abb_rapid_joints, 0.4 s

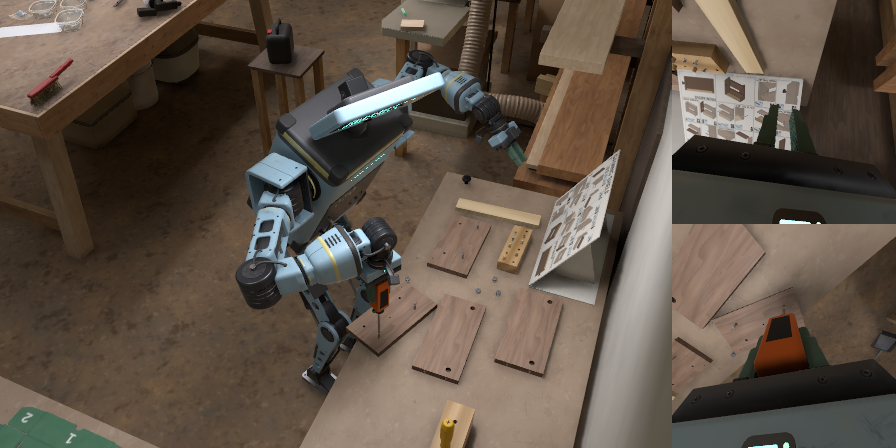R joints 120 61 -82 126 97 -98 -101, 404 -270 988, 0 -1 -100, -25 -97 1, 42. L joints 122 116 -104 129 67 -41 22, 397 521 936, 71 0 -70, 0 100 0, 18. Torso joints 405. Base. Camera 1113 -1189 2312, -50 54 -68, 77 64 -5
T_ROB_R: MoveAbsJ [120.0,61.4,-82.2,125.6,97.2,-98.4,-100.9], vmax, fine, tool0;
T_ROB_R: g_MoveTo 41.8;
T_ROB_L: MoveAbsJ [122.4,116.0,-104.5,129.0,66.9,-40.5,21.8], vmax, fine, tool0;
T_ROB_L: g_MoveTo 17.6;
Set_torso [404.6];
Set_base [0.0,0.0,0.0];

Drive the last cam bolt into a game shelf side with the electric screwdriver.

T_ROB_R: MoveAbsJ [118.2,61.9,-83.1,125.8,95.4,-96.5,-100.9], vmax, fine, tool0;
T_ROB_R: g_MoveTo 31.8;
T_ROB_L: MoveAbsJ [122.5,115.7,-104.4,129.0,66.7,-40.8,22.1], vmax, fine, tool0;
Set_base [0.1,0.2,0.0];
